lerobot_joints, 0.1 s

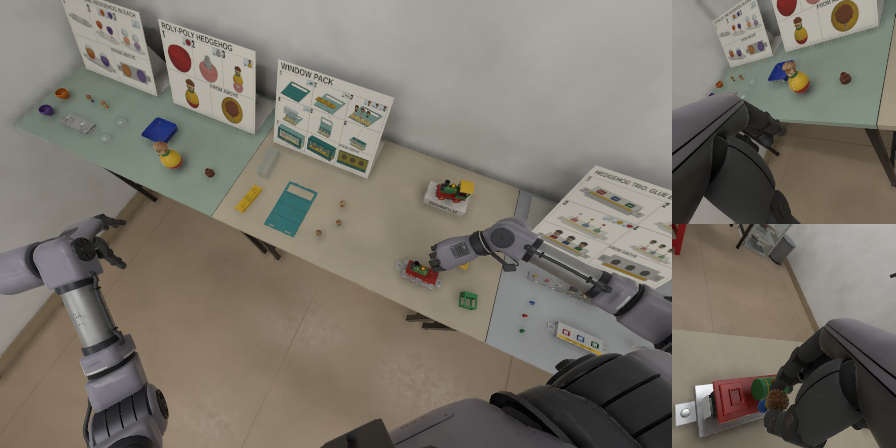R joints -33 61 115 93 -55 -90, 260 -371 110, 13 5 -99, -1 100 5, 6, tips 15 31 124, 22 60 125, 5 44 71, -11 41 63, -27 38 57. L joints 24 25 91 24 -77 1, 592 424 250, 0 0 -100, -100 0 0, 96, tips 15 12 123, 26 -106 124, 5 -106 125, -16 -106 122, -40 -102 103. Torso joints 595. Base. Camera 212 -20 882, 34 -13 -93, -36 -93 0
{"right_j1.pos": -33.4, "right_j2.pos": 61.0, "right_j3.pos": 114.5, "right_j4.pos": 93.0, "right_j5.pos": -55.1, "right_j6.pos": -90.4, "right_grip.pos": 6, "right_thumb_x.pos": 15.4, "right_thumb_y.pos": 30.8, "right_thumb_z.pos": 123.8, "right_index_x.pos": 21.6, "right_index_y.pos": 59.6, "right_index_z.pos": 125.1, "right_middle_x.pos": 5.0, "right_middle_y.pos": 43.5, "right_middle_z.pos": 71.1, "right_ring_x.pos": -11.4, "right_ring_y.pos": 41.0, "right_ring_z.pos": 63.1, "right_little_x.pos": -27.1, "right_little_y.pos": 37.6, "right_little_z.pos": 57.5, "left_j1.pos": 23.8, "left_j2.pos": 24.5, "left_j3.pos": 90.7, "left_j4.pos": 24.4, "left_j5.pos": -77.3, "left_j6.pos": 0.6, "left_grip.pos": 100, "left_thumb_x.pos": 14.8, "left_thumb_y.pos": 12.1, "left_thumb_z.pos": 122.8, "left_index_x.pos": 26.0, "left_index_y.pos": -106.0, "left_index_z.pos": 124.2, "left_middle_x.pos": 5.0, "left_middle_y.pos": -106.3, "left_middle_z.pos": 125.1, "left_ring_x.pos": -16.1, "left_ring_y.pos": -106.1, "left_ring_z.pos": 122.0, "left_little_x.pos": -39.8, "left_little_y.pos": -102.3, "left_little_z.pos": 103.0, "t1.pos": 594.6, "forward.pos": 0.0, "left.pos": 0.0, "turn_left.pos": 0.0}

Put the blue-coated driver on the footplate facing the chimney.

{"right_j1.pos": -28.7, "right_j2.pos": 56.3, "right_j3.pos": 112.0, "right_j4.pos": 92.5, "right_j5.pos": -68.3, "right_j6.pos": -103.0, "right_grip.pos": 2, "right_thumb_x.pos": 15.2, "right_thumb_y.pos": 32.4, "right_thumb_z.pos": 123.5, "right_index_x.pos": 21.4, "right_index_y.pos": 57.5, "right_index_z.pos": 124.4, "right_middle_x.pos": 5.0, "right_middle_y.pos": 43.5, "right_middle_z.pos": 71.0, "right_ring_x.pos": -11.3, "right_ring_y.pos": 41.0, "right_ring_z.pos": 63.1, "right_little_x.pos": -27.1, "right_little_y.pos": 37.7, "right_little_z.pos": 57.4, "left_j1.pos": 23.8, "left_j2.pos": 24.5, "left_j3.pos": 90.7, "left_j4.pos": 24.5, "left_j5.pos": -77.3, "left_j6.pos": 0.6, "left_grip.pos": 100, "left_thumb_x.pos": 14.9, "left_thumb_y.pos": 12.3, "left_thumb_z.pos": 122.8, "left_index_x.pos": 26.4, "left_index_y.pos": -106.0, "left_index_z.pos": 124.4, "left_middle_x.pos": 5.0, "left_middle_y.pos": -106.5, "left_middle_z.pos": 124.8, "left_ring_x.pos": -16.4, "left_ring_y.pos": -105.4, "left_ring_z.pos": 122.0, "left_little_x.pos": -40.0, "left_little_y.pos": -102.2, "left_little_z.pos": 103.1, "t1.pos": 594.6, "forward.pos": -0.1, "left.pos": 0.0, "turn_left.pos": 0.0}
